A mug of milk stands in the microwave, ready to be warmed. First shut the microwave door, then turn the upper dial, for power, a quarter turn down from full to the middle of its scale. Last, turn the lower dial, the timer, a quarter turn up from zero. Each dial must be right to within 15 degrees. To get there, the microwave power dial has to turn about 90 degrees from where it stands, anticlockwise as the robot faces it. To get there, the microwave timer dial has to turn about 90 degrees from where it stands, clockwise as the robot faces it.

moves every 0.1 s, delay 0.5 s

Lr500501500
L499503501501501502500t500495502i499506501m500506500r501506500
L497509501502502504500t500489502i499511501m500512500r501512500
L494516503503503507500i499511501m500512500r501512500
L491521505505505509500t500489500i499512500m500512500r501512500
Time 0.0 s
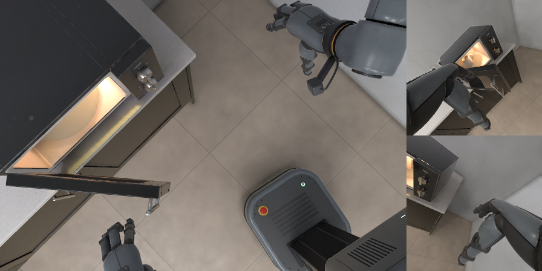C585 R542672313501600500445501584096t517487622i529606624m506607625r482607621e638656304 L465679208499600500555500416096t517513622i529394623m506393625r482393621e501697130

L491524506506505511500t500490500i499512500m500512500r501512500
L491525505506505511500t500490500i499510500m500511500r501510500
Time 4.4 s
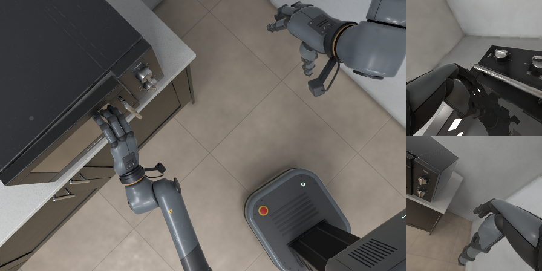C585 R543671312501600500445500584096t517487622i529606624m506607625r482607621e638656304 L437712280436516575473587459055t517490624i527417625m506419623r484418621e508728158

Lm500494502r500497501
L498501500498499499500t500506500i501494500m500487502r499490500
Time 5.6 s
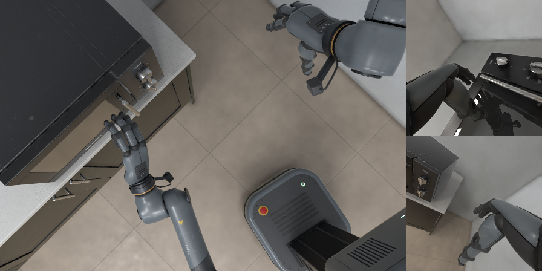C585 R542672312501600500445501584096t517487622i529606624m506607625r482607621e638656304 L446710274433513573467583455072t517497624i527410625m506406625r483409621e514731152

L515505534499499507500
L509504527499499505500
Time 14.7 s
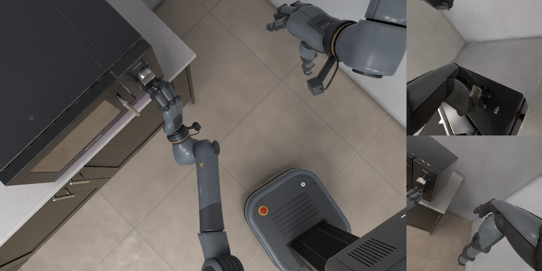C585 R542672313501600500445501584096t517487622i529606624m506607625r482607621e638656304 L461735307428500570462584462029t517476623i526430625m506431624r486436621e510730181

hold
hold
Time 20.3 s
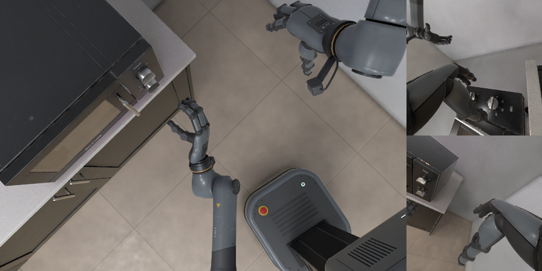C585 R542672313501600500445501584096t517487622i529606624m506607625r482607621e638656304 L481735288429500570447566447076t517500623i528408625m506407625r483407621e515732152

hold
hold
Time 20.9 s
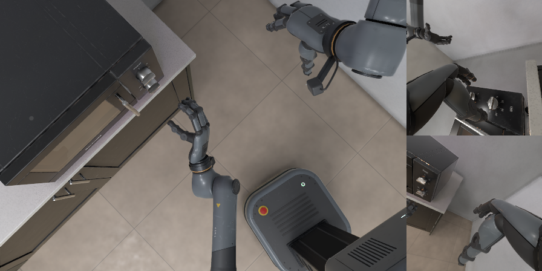C585 R542672313501600500445501584096t517487622i529606624m506607625r482607621e638656304 L481735288429500570447566447076t517500623i528408625m506407625r483407621e515732152

hold
hold
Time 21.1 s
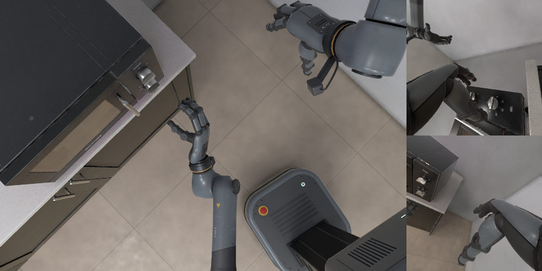C585 R542672313501600500445501584096t517487622i529606624m506607625r482607621e638656304 L481735288429500570447566447076t517500623i528408625m506407625r483407621e515732152

hold
hold
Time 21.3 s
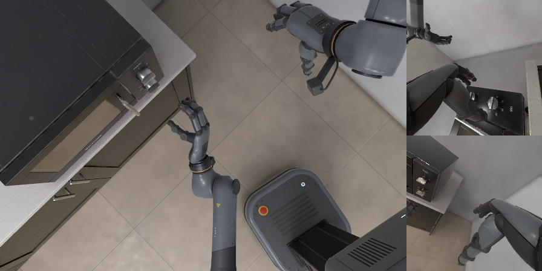C585 R542672313501600500445501584096t517487622i529606624m506607625r482607621e638656304 L481735288429500570447566447076t517500623i528408625m506407625r483407621e515732152

hold
hold
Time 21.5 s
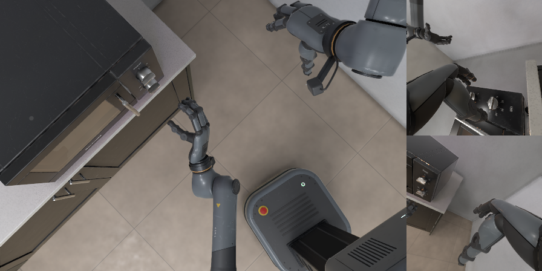C585 R542672313501600500445501584096t517487622i529606624m506607625r482607621e638656304 L481735288429500570447566447076t517500623i528408625m506407625r483407621e515732152

hold
hold
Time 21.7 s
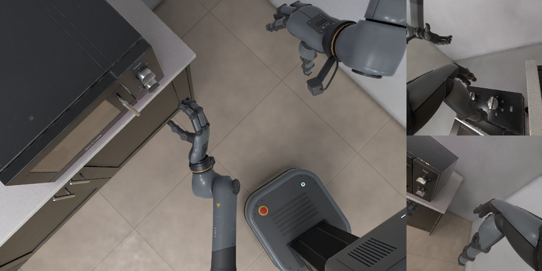C585 R542672313501600500445501584096t517487622i529606624m506607625r482607621e638656304 L481735288429500570447566447076t517500623i528408625m506407625r483407621e515732152

hold
hold
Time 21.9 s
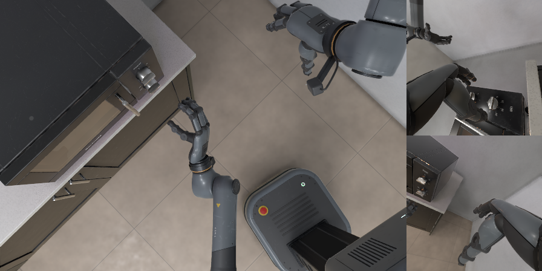C585 R542672313501600500445501584096t517487622i529606624m506607625r482607621e638656304 L481735288429500570447566447076t517500623i528408625m506407625r483407621e515732152

hold
hold
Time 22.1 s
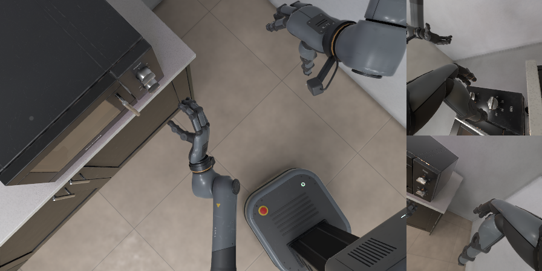C585 R542672313501600500445501584096t517487622i529606624m506607625r482607621e638656304 L481735288429500570447566447076t517500623i528408625m506407625r483407621e515732152

hold
hold
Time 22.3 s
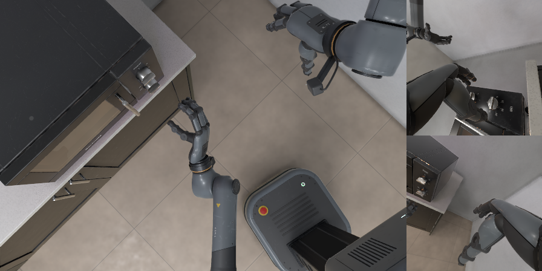C585 R542672313501600500445501584096t517487622i529606624m506607625r482607621e638656304 L481735288429500570447566447076t517500623i528408625m506407625r483407621e515732152

done
